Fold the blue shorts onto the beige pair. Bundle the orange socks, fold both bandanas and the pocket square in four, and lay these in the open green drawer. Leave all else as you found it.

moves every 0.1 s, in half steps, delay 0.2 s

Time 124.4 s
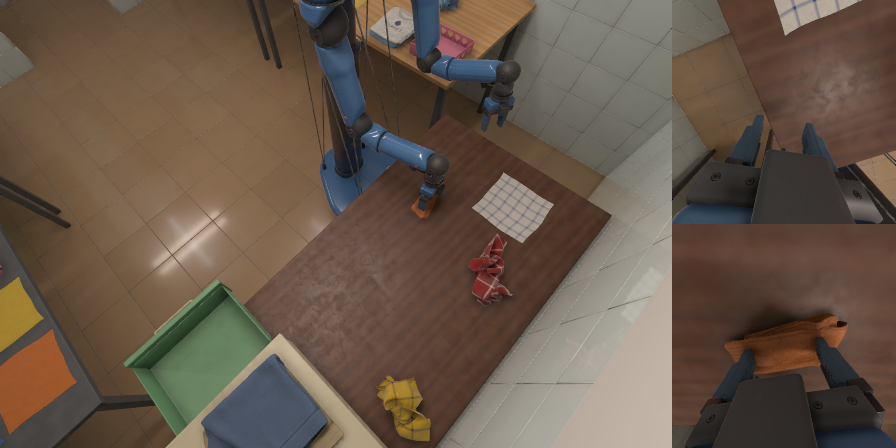C565 R564803413500600500444500417086e499744460 L630779477504599483403500474055e571745538

hold
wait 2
R500502500
R500504500
R500504500
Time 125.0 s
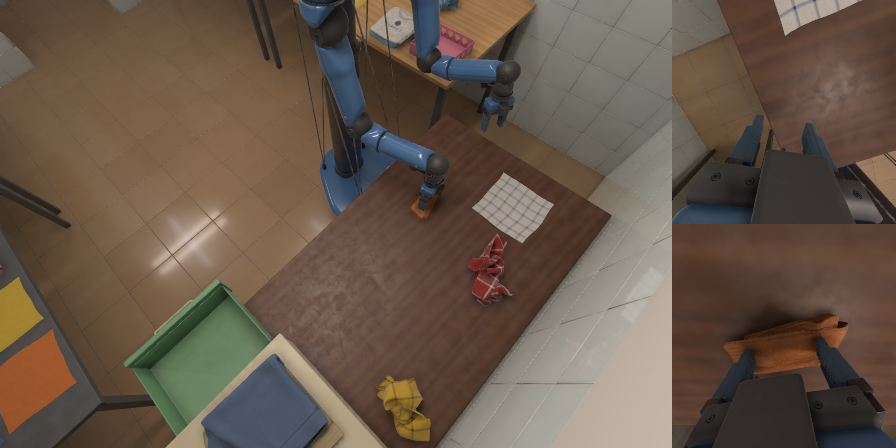C565 R564804413500600500445500417086e499745460 L630779477504599483403500474055e571745538

hold
R500504500
hold
hold
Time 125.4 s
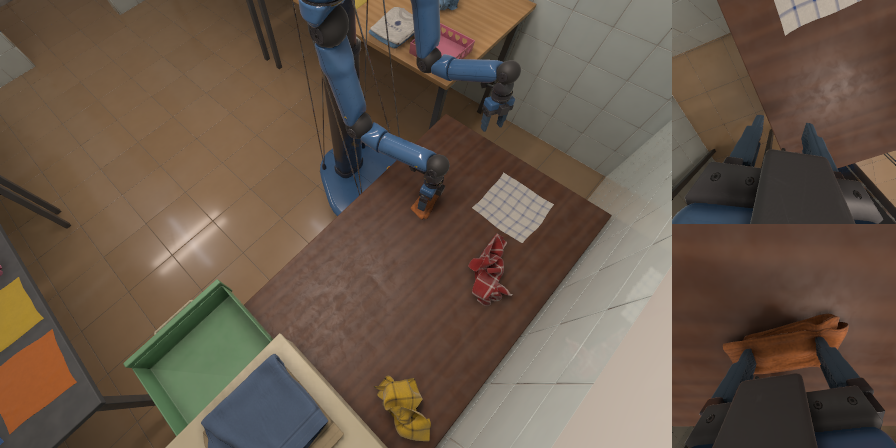C565 R564804413500600500445500417086e499744460 L630779477504599483403500474055e571745538

R500504500
hold
hold
R498504500
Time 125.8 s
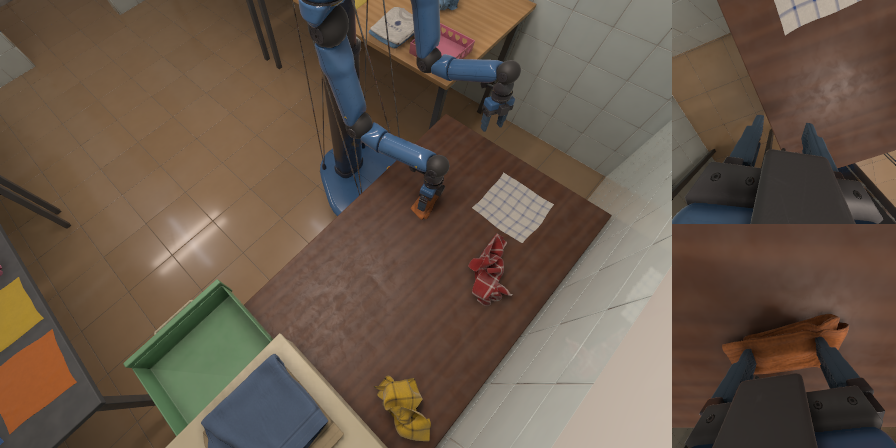C565 R564805413500600500445500417086e499744460 L630779477504599483403500474055e571745538

hold
R500504500
R500506500500500500490
R500506500500500500490
R498504500500500500490
hold
R500506500
hold
